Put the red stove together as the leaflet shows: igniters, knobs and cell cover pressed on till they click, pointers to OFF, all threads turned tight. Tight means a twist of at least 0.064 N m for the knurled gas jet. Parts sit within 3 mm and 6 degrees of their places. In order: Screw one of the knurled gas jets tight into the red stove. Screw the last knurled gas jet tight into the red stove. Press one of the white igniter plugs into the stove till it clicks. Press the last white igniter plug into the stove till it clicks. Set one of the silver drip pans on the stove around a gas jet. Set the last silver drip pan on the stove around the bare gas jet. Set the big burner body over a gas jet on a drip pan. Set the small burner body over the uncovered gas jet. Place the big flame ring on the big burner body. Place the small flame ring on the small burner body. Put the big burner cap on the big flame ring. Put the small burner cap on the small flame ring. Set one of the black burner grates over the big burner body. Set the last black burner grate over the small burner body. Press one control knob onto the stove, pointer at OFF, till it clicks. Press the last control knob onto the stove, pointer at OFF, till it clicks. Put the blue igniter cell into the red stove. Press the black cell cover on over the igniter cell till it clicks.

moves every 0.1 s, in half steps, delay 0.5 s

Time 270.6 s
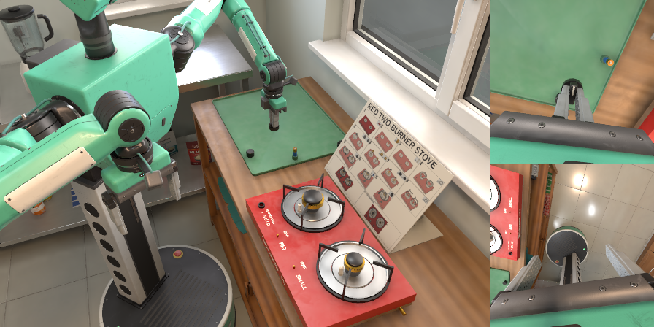C540 R449645388501600501427501432110e371618345 L518731573500600500541500409011e475629644

L505484397501502498500e584544426
L503484393
L500484394500502500500
L496486397498504499500
L495484396
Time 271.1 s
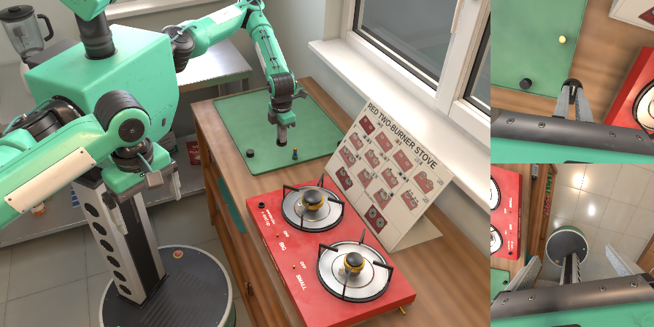C540 R449645388501600501427501432110e371617345 L522728544500600500539500408011e497645633

L491484395500502500500e561526396
L489484394500502500500e556518392
L486484395
L484484396498502499500
L481484397498504499500
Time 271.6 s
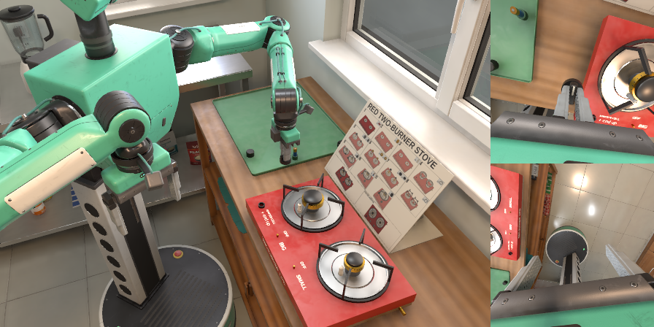C540 R449645388501600501427501432110e371617345 L523724515500600500537500407011e518656610

L478486400
L475488401e518506389
L475500401500502500500
L475516405
L480546429498502499500
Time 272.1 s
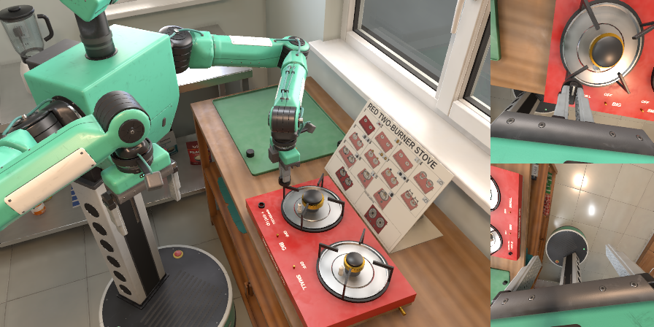C540 R449645388501600501427501432110e371617345 L519720485500600500535500406011e532663581

L486570458
L494566484
L498548499e494518495
L498524504
hold
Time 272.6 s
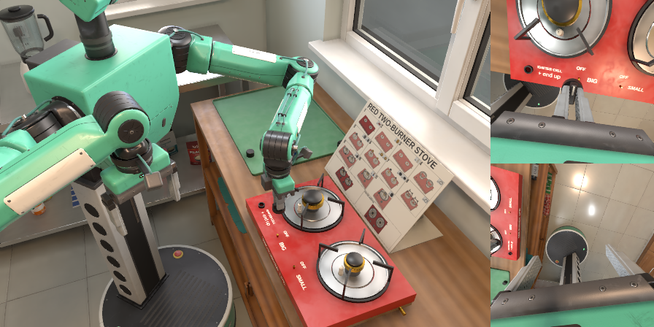C540 R449645388501600501427501432110e371617345 L513721458500600501533501406011e536666550

hold
hold
L501498503
hold
L501504503
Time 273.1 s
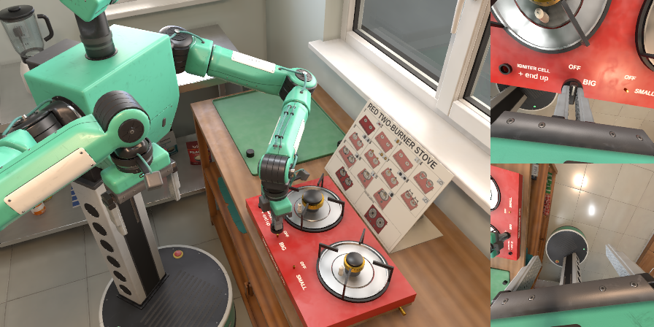C540 R449645388501600501427501432110e371618345 L511735454500600500533500406011e533673545

L502516505
L502524505
L501526503
L499522502
L498516504
L498514504
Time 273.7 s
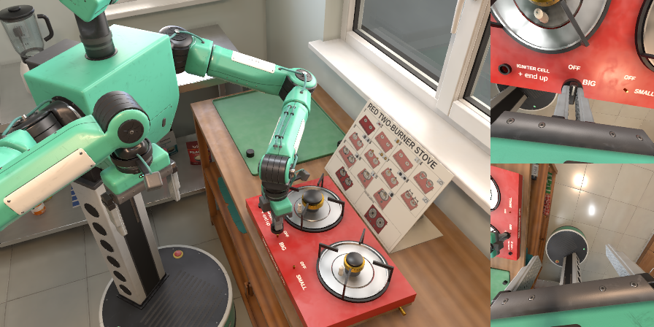C540 R449645388501600501427501432110e371618345 L512735454500600500533500406011e533673545

L498518505
L498514504
L500510504
hold
hold
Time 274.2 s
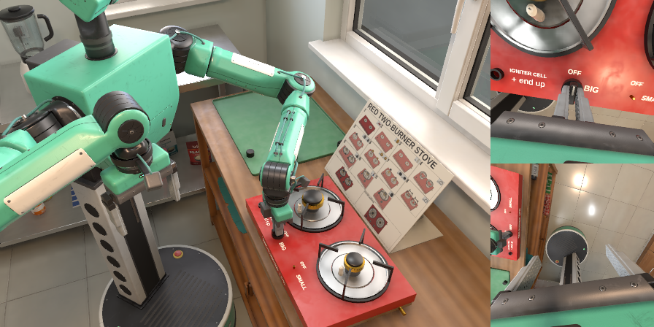C540 R449645388501600501427501432110e371618345 L512741454500600500533500406011e532676545

L498518505
L497526507
L497526507
hold
hold
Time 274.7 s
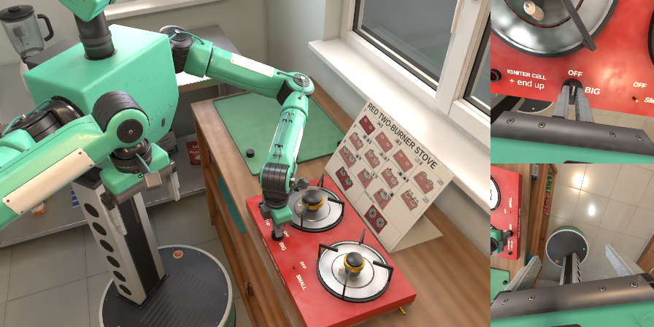C540 R449645388501600501427501432110e371618345 L512743454501600499533499406011e532677545

L498518508
L499510506
L500502504
L501494503
hold
hold
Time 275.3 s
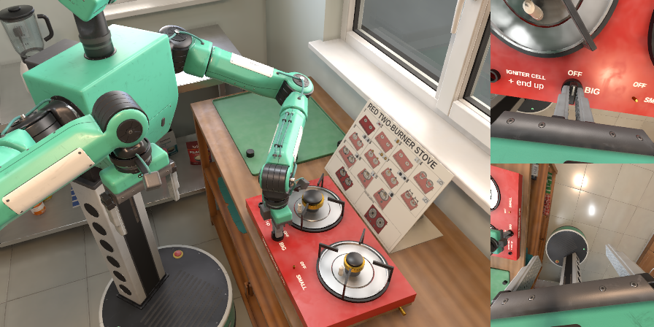C540 R449645388501600501427501432110e371618345 L512743454501600499533499406011e532678545

L498498504
hold
hold
hold
L498498504500500500510
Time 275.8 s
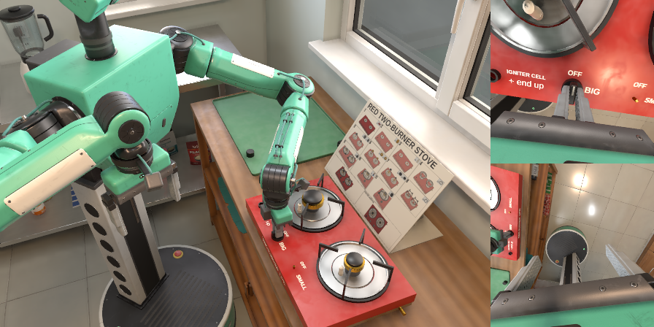C540 R449645388501600501427501432110e371618345 L512743454500600500533499406011e532678545

hold
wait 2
L499498502
L501478503
L503450503500500500507
L506426516
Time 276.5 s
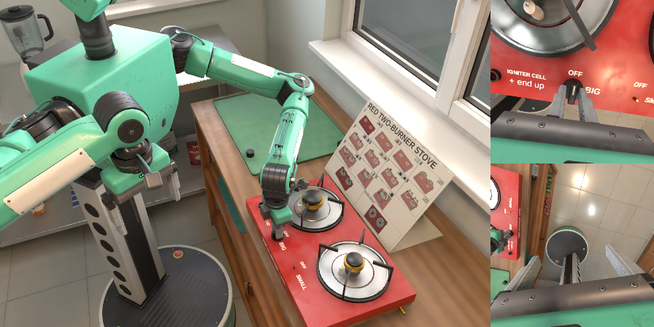C540 R449645388501600501427501432110e371618345 L512743454500600500533499406021e532678545

L510414531
L522430558500498500500e514460555
L535456582e509466581
L540480595502498501500e500478597
L540494600501496503500e491482601
L542502601
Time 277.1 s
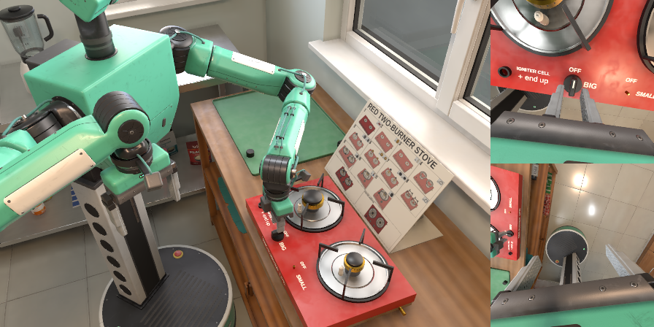C540 R449645388501600501427501432110e371618345 L513733455500600500533500406028e533674547

L543502599500498500500
L544500597501496498500
L544500597
L544502597500498500500
L544502597500496500500e463474580
